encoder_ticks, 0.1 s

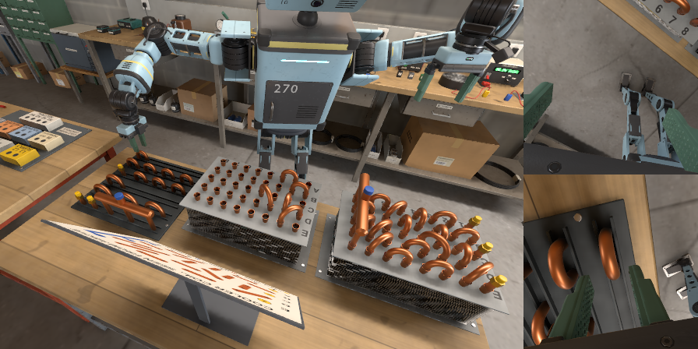R joints 98 116 -111 101 -92 61 -84, 168 -664 78, 0 0 -100, -93 37 0, 36. L joints 142 60 -95 104 114 -110 48, 409 332 440, 0 0 -100, 0 -100 0, 110. Torso joints 474. Base. Camera 1027 -199 705, -74 6 -67, 4 100 5
3165,3368,790,3196,1007,2740,1093,36,3663,2728,966,3235,3343,800,2594,110,474,0,0,2048

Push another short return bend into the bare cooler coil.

3164,3361,779,3190,1006,2727,1094,36,3663,2727,966,3234,3343,800,2594,110,474,0,0,2048
